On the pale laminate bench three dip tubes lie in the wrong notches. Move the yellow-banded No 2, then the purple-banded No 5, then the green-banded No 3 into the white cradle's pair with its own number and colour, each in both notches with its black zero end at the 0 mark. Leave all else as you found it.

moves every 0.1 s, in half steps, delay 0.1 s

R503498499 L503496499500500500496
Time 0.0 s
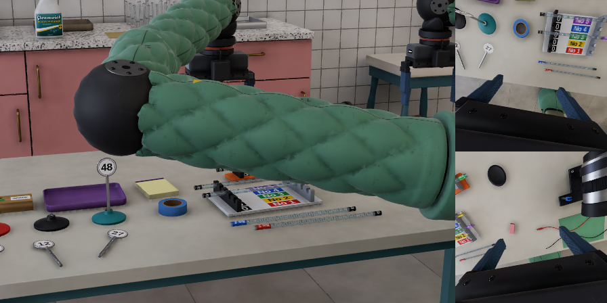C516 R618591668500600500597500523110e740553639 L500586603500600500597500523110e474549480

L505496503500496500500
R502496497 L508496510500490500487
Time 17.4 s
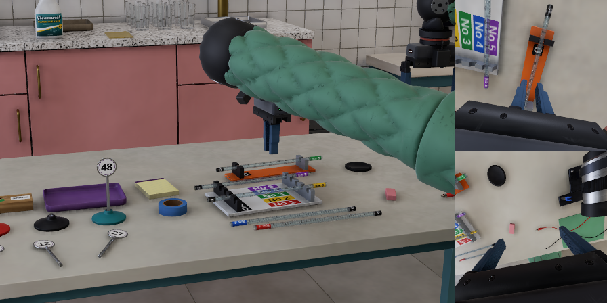C516 R618591668500600500597500523110e740553639 L531626690500600500462500593019e509545567

hold
hold
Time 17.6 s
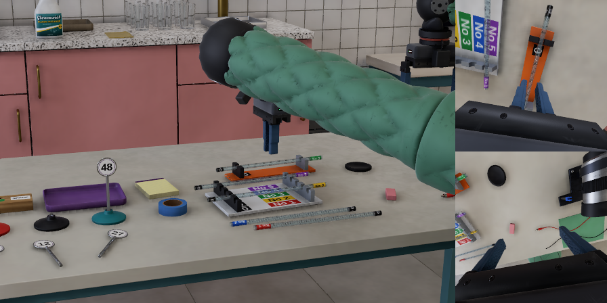C516 R618591668500600500597500523110e740553639 L531626690500600500462500593019e509545567

hold
L504508498
L506520499
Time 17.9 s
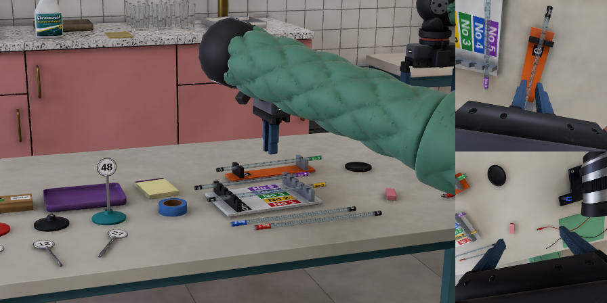C516 R618591668500600500597500523110e740553639 L531626690500600500462500593019e509545567

L503532499
L502532501503500499500
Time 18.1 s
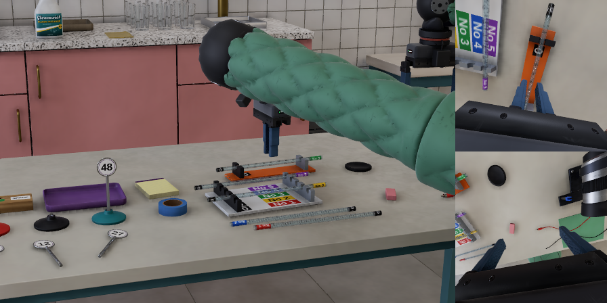C516 R618591668500600500597500523110e740553639 L531628690500600500462500593019e509546567

L501528498
L502520497e513520520
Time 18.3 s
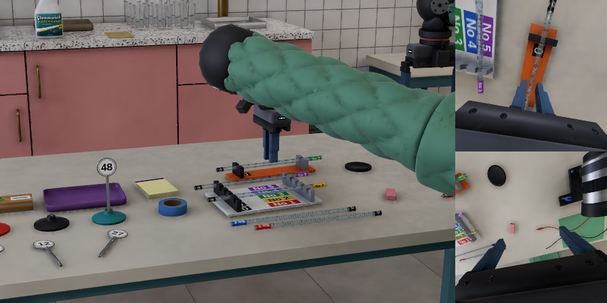C516 R618591668500600500597500523110e740553639 L531632691500600500462500593019e509548567

L504510498
L504502498
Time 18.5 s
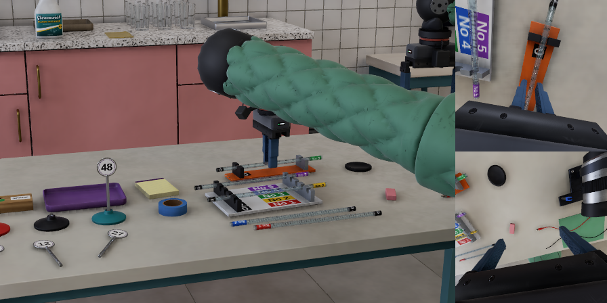C516 R618591668500600500597500523110e740553639 L531635690501600501462499593019e508549567

hold
hold
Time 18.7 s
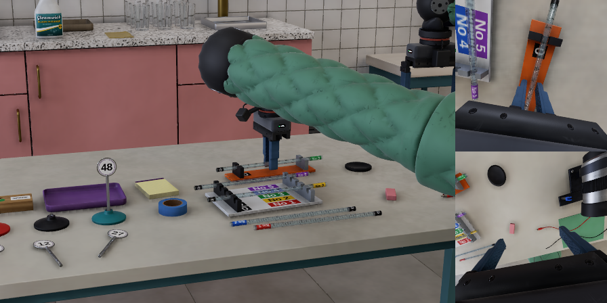C516 R618591668500600500597500523110e740553639 L531636690500600501463499593019e509549568

L501496498500500500482
hold
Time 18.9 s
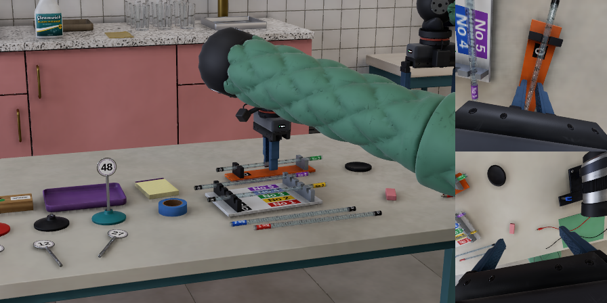C516 R618591668500600500597500523110e740553639 L531636690500600501463499593019e509549567

hold
hold
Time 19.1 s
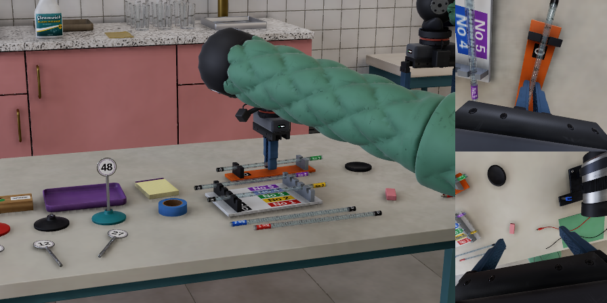C516 R618591668500600500597500523110e740553639 L531636690501600501462499593009e509549567

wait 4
L503496499
hold
L503494499
hold
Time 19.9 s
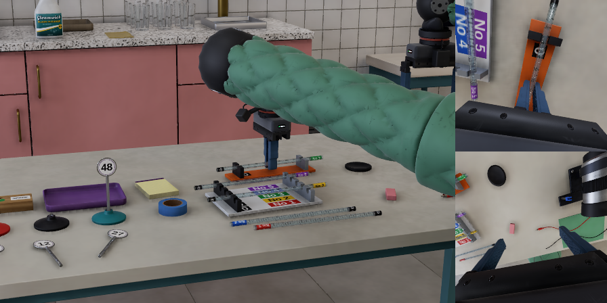C516 R618591668500600500597500523110e740553639 L531636690501600501463499593009e509549568

hold
L503490499
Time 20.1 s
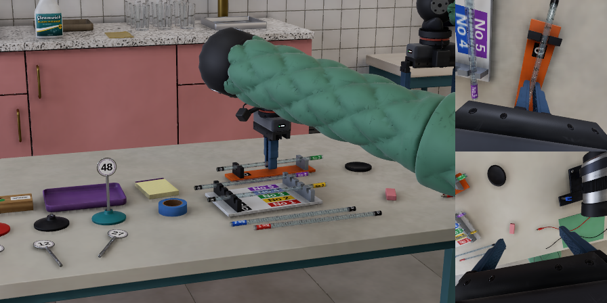C516 R618591668500600500597500523110e740553639 L531636691501600501463499593009e509549568

L503482499
L502472497
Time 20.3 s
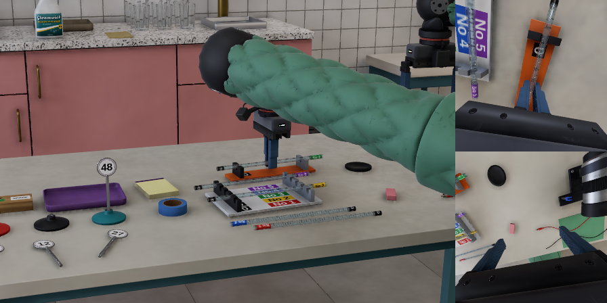C516 R618591668500600500597500523110e740553639 L531635691501600501463499593009e509549568

L502464494
L498458477
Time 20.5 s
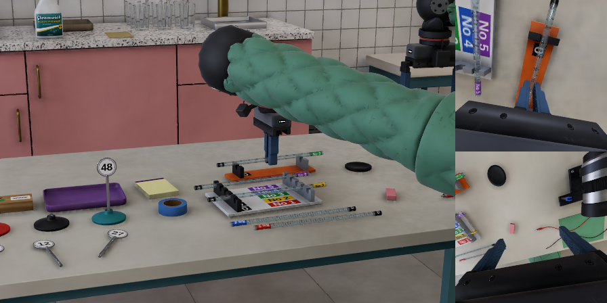C516 R618591668500600500597500523110e740553639 L531632690501600501463499593009e509548567

L496458455
L491468425e467484455
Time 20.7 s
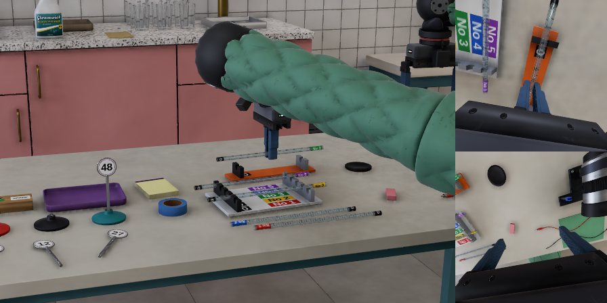C516 R618591668500600500597500523110e740553639 L531628688500600501462499593009e507547565

L488480404e456486438
L487490394497500501500e452498431
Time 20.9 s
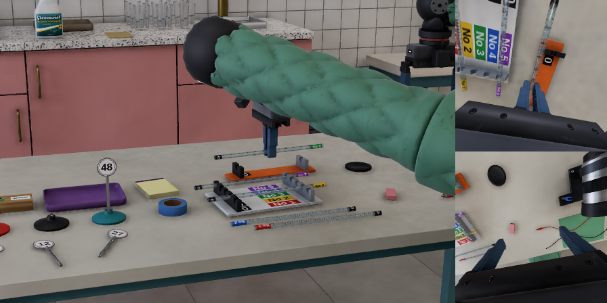C516 R618591668500600500597500523110e740553639 L529625676500600502463499593009e500542554

R501498498 L486496393e455502433
L488500397
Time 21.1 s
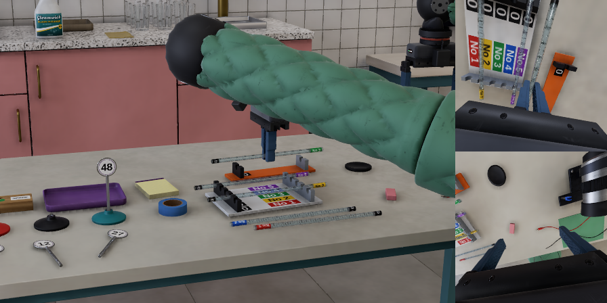C516 R618590668500600500597500523110e740553639 L528625668500600501463499593009e496542549

R503498499 L489502403
L491508418498500499500
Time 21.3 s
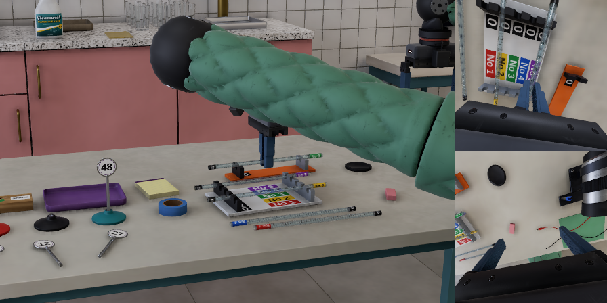C516 R618591668500600500597500523110e740553639 L527625658500600501463499593009e491542540

L494518436e480518465
L497522460e492514487
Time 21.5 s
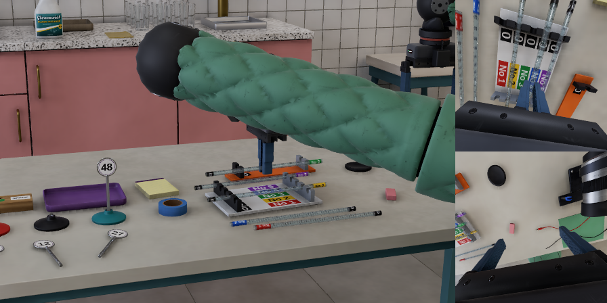C516 R618591668500600500597500523110e740553639 L526627650500600501463500593009e487543533

L499522480e500512504
L501512491
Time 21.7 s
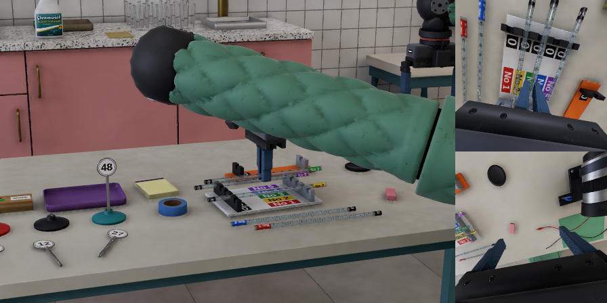C516 R618591668500600500597500523110e740553639 L525630646500600500463500593009e485544529

hold
hold
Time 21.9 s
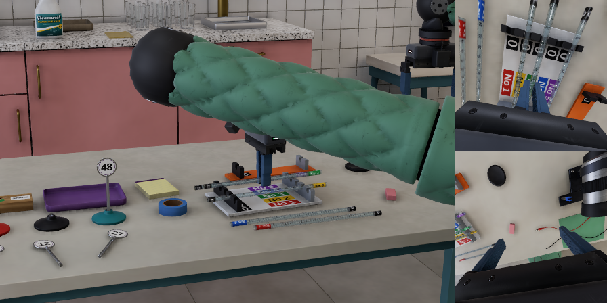C516 R618591668500600500597500523110e740553639 L525631646500600500463500593009e485544529

hold
hold
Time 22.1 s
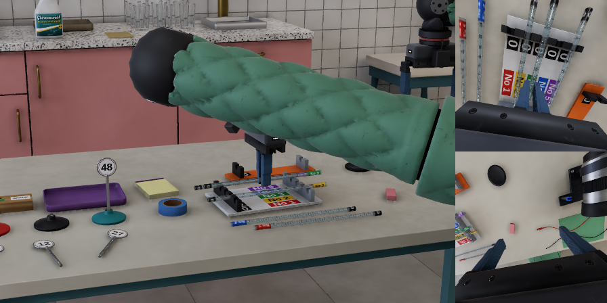C516 R618591668500600500597500523110e740553639 L525631645500600500462500593009e485544528

hold
L503498502
hold
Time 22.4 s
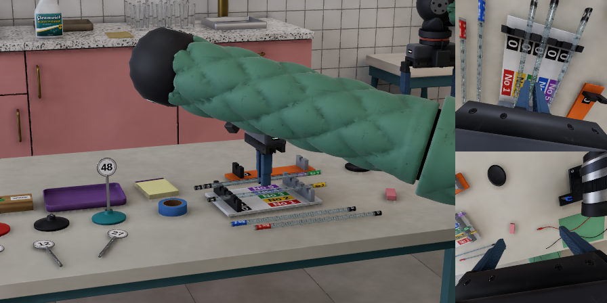C516 R618591668500600500597500523110e740553639 L525631646500600500462500593009e485544528

hold
hold
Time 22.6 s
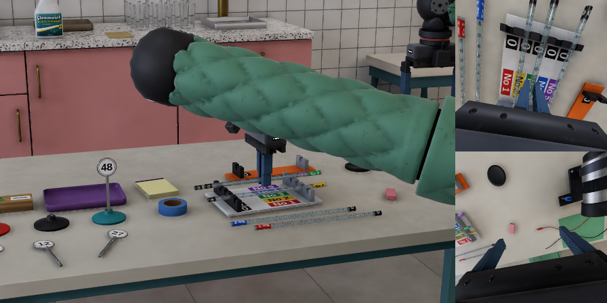C516 R618591668500600500597500523110e740553639 L525631646500600500463500593009e485545529

L501502498
L499508497
L499512497
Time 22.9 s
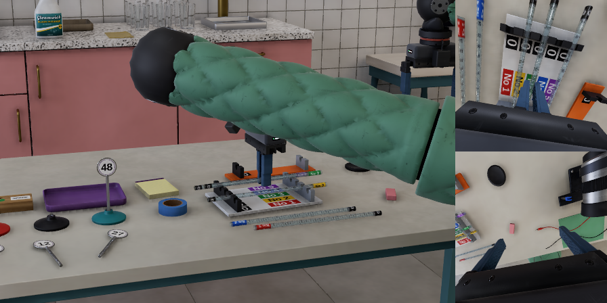C516 R618591668500600500597500523110e740553639 L525631646500600500463500593009e485545529

L502514497
L502512497
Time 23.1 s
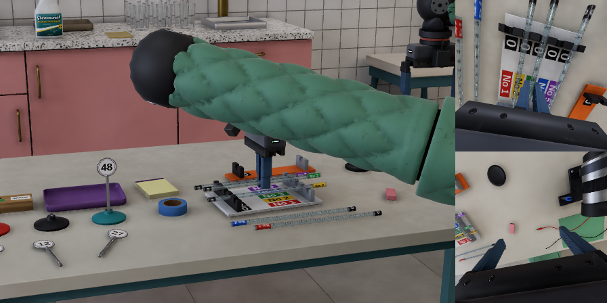C516 R618591668500600500597500523110e740553639 L525633646501600500463500593009e485545529

L501508498
L501502498
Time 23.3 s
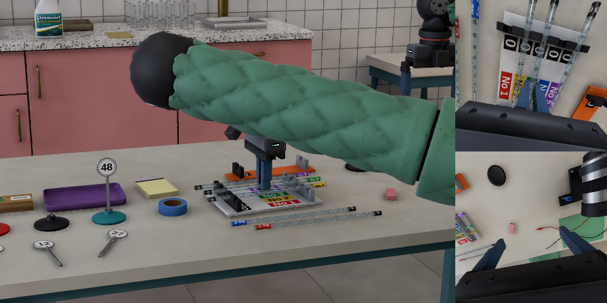C516 R618591668500600500597500523110e740553639 L525635646500600500463500593009e485546529

L503500499501500498510
hold
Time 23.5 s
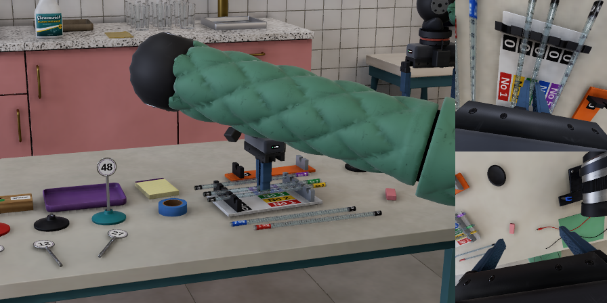C516 R618591668500600500597500523110e740553639 L525636646500600500463500593009e485547529

hold
hold
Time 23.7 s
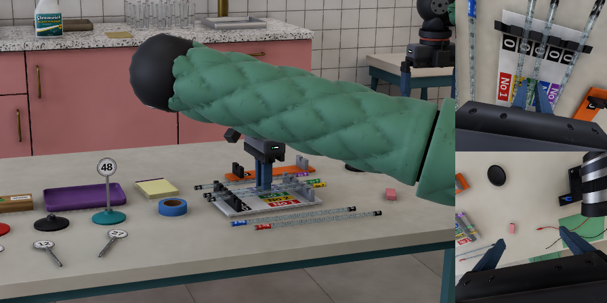C516 R618591668500600500597500523110e740553639 L525636646501600500463500593019e485547529

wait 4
L502496497
L500496496
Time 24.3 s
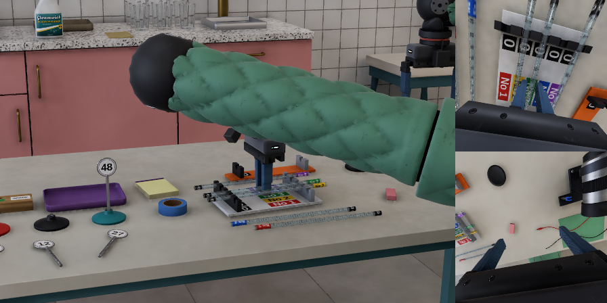C516 R618591668500600500597500523110e740553639 L525636646501600500463500593019e485547529

hold
hold
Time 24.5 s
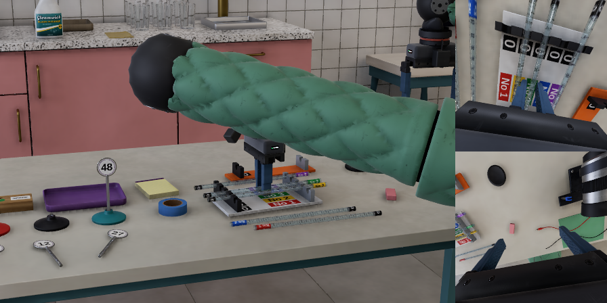C516 R618591668500600500597500523110e740553639 L525636645501600500463500593019e485547529

hold
L503486499
L503476499
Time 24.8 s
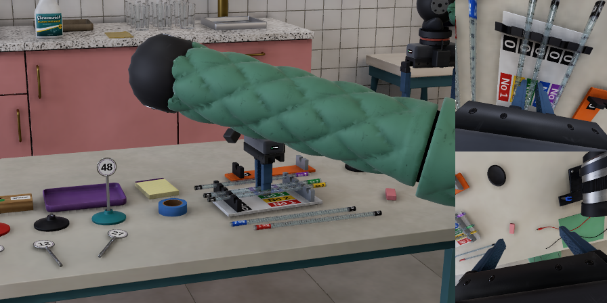C516 R618591668500600500597500523110e740553639 L525636645501600500463500593019e485547529

L503462499
L502450497499500502523e508482510
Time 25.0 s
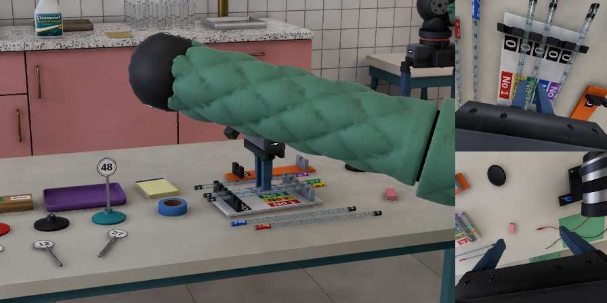C516 R618591668500600500597500523110e740553639 L525633646501600500463500593019e485546528

L507434490e504480500
L512420482500500500540e501480491
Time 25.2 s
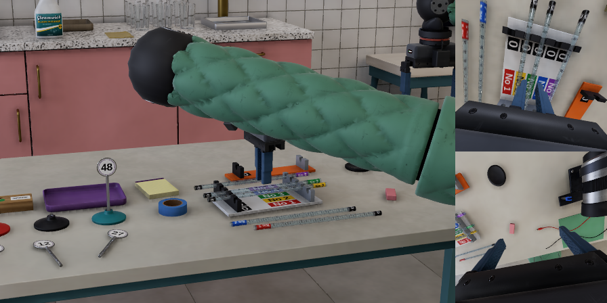C516 R618591668500600500597500523110e740553639 L525628645501600500463500593020e485544528

L519416463500500500538e497478479
L525420447500500500540e495478471
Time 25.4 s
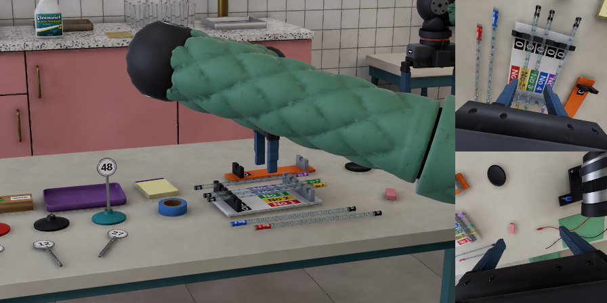C516 R618591668500600500597500523110e740553639 L526619643501600500463500593063e484542525

L532428435500500500527e491488463
R501498498 L536440430500500500520e491492463
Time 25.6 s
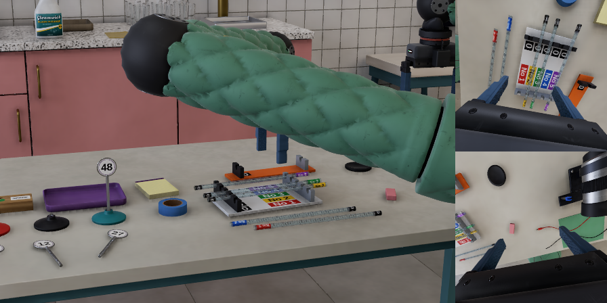C516 R618591668500600500597500523110e740553639 L529611637501600501463500593096e483539520

L532458440
L524472456
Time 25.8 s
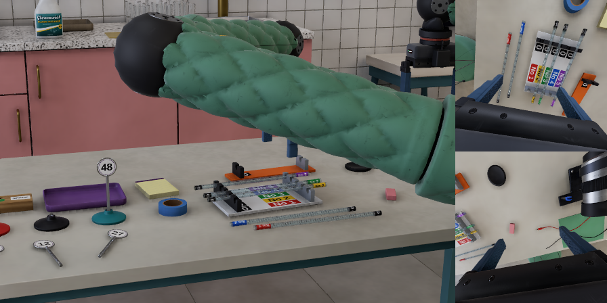C516 R618591668500600500597500523110e740553639 L533605630501600501463499593110e482538514

L514486475
hold
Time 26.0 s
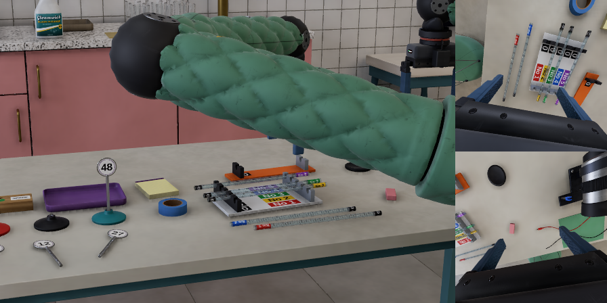C516 R618591668500600500597500523110e740553639 L535603626501600501463499593110e481538511

hold
hold
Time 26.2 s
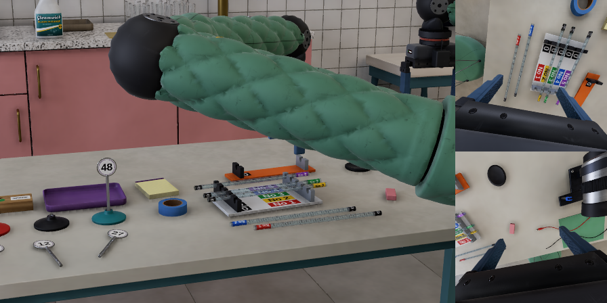C516 R618591668500600500597500523110e740553639 L535603625501600501463500593110e480538510

hold
hold
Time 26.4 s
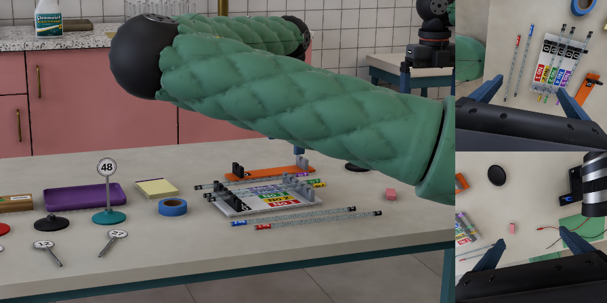C516 R618591668500600500597500523110e740553639 L535603625501600501463500593110e480538510

hold
hold
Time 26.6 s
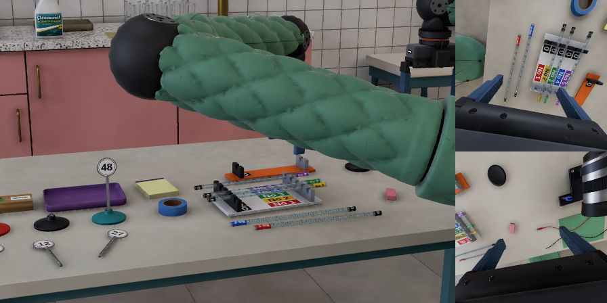C516 R618591668500600500597500523110e740553639 L535603625501600501463500593110e480538510

hold
L504496498
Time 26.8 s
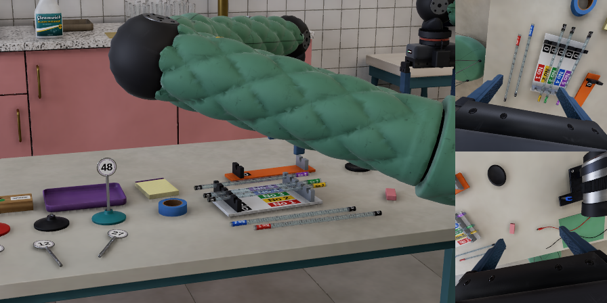C516 R618591668500600500597500523110e740553639 L535603625501600501463500593110e480538510

hold
hold
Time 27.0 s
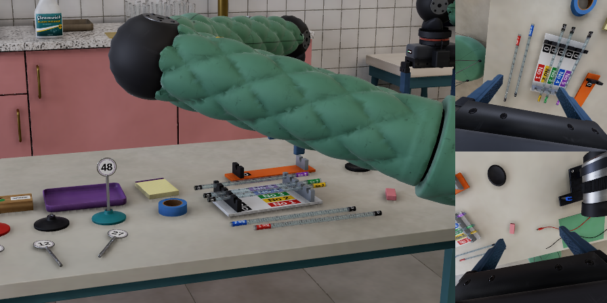C516 R618591668500600500597500523110e740553639 L535603625501600501463500593110e480538510

done
